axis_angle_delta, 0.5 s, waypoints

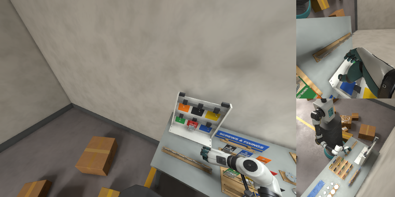R 482 -187 107, 66 0 -75, -20 96 -17, 58, tips 15 10 125, 21 83 126, 4 84 126, -12 84 122, -27 86 109. Base. Camera 70 34 751, 72 35 -60, 43 -90 0

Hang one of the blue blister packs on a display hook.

position: -8.9 -8.5 1.4; rotation: -0.12 0.20 0.97 0.5; gripper: 5.8; thumb: -0.1 0.0 0.0; index: 0.0 0.0 0.0; middle: 0.0 -0.1 0.0; ring: 0.0 0.0 0.0; little: 0.0 0.0 0.0
base: 0.0 0.0 0.0
